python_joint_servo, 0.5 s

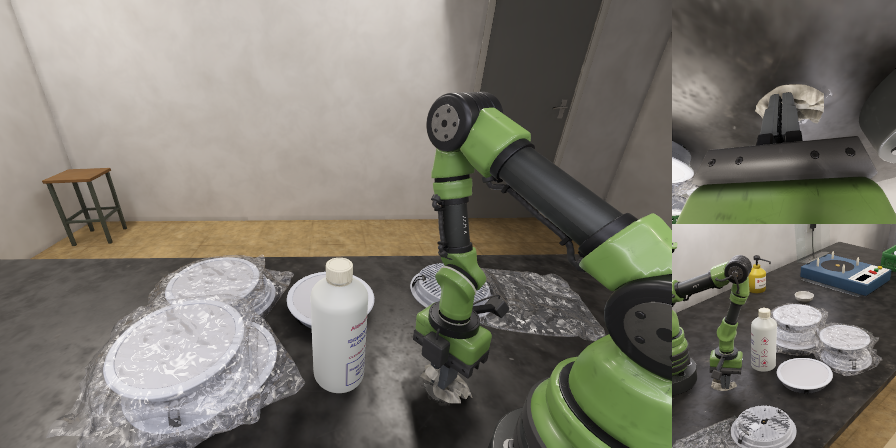R joints 17 58 139 4 -17 -94, 179 -54 14, -4 1 -100, -99 14 4, 2. Camera 64 314 439, 63 -65 -43, -72 -69 0
arm.servo_j([0.294, 1.014, 2.432, 0.071, -0.303, -1.644])
arm.gripper.move(0.002)

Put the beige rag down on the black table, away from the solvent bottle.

arm.servo_j([0.156, 1.028, 2.472, 0.098, -0.359, -1.503])
arm.gripper.move(0.000)
